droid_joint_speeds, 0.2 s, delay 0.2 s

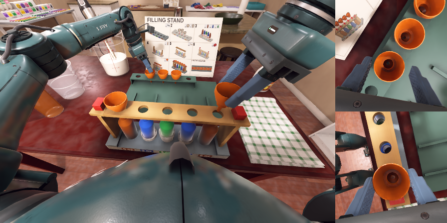R joints 126 51 -89 124 -50 82 -13, 304 -107 242, 1 34 -94, 100 -1 1, 55. L joints 97 23 -93 49 -71 79 -45, 644 149 107, 12 -33 -94, -94 -34 0, 63. Torso joints 371. Base. Head 5 50. Camera 106 7 394, 64 6 -76, 9 -100 0

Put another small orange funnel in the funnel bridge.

[0.00, 0.00, 0.00, 0.00, 0.00, 0.00, 0.00, 0.53, 0.00, 0.00, 0.00, 0.00, 0.00, 0.00, 0.00, 0.43, 0.000, 0.000, 0.000, 0.00, 0.00, 0.00]
